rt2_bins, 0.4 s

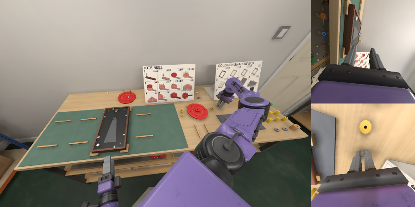R 180 -833 16, 0 0 -100, 99 -16 0, 14. L 368 0 89, 90 -42 -8, 7 -3 100, 40. Base. Head -43 45. Camera 109 -56 624, 52 -48 -71, -68 -73 0

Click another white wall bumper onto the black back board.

0 128 128 163 128 128 128 254 128 128 128 128 128 128 146 128 128 128 128 128
